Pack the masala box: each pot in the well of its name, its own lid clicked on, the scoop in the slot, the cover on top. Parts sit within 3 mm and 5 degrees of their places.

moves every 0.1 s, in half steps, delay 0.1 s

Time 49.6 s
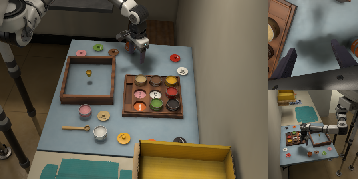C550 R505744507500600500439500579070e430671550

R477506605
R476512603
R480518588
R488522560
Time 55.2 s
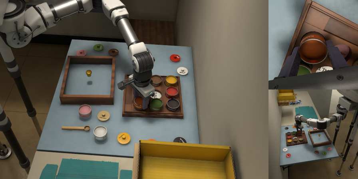C550 R511753442500600500439500579051e465675518

hold
R500502500
hold
R500502500500500500519
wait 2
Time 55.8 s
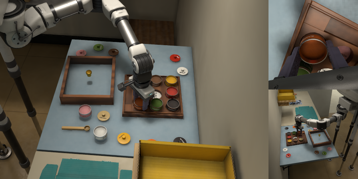C550 R511754442501600500439501579051e465675518

hold
hold
hold
R500498496
R494480492
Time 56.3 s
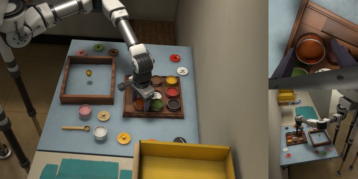C550 R511754443501600500439500579069e465676518

R485460481
R459462462500500500500
R434482440
R422494430
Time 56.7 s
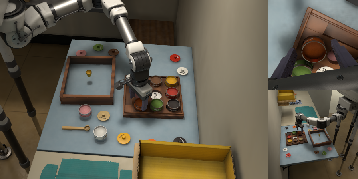C550 R506749438501600500439500579070e466672517

R422498428
R422500428
R422500428
R422502428
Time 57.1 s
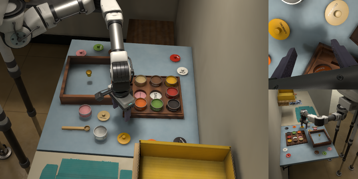C550 R490748423501600500439500579070e470670509

R426504432501500502500
R443506447
R460508465
R479506483
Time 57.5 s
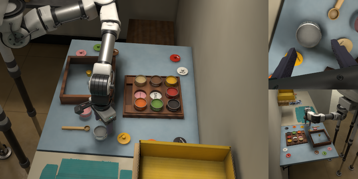C550 R475749409501600501439500579070e474670496

R493502494498500501500
hold
hold
R504514498
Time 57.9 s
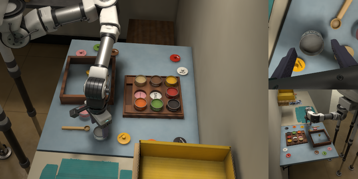C550 R472749406500600500439500579070e475670494

R506528495
R505532496
R502530499
R500518500
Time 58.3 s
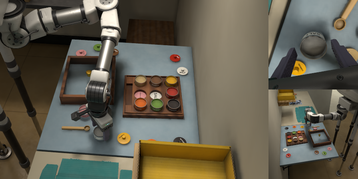C550 R473754406500600500439500579070e476673493

R500506500
hold
hold
R501500502500500500472
hold
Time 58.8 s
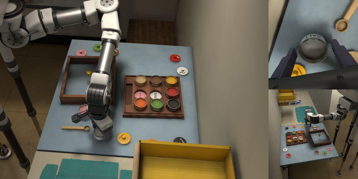C550 R473756406500600500439500579070e476674493

R500500500
hold
hold
hold
